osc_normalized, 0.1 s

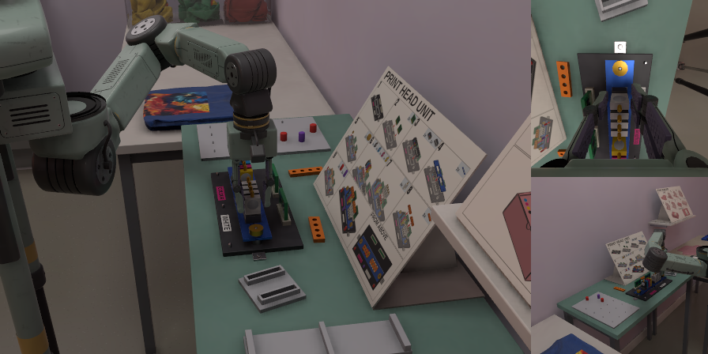R 524 -80 82, 0 1 -100, -97 23 0, 37. Base. Camera 182 -994 644, 33 82 -47, 93 -38 -1

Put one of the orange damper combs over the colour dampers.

[0.000, 0.000, 0.013, 0.000, 0.000, 0.000, 0.39, 0.000, 0.000, 0.000]
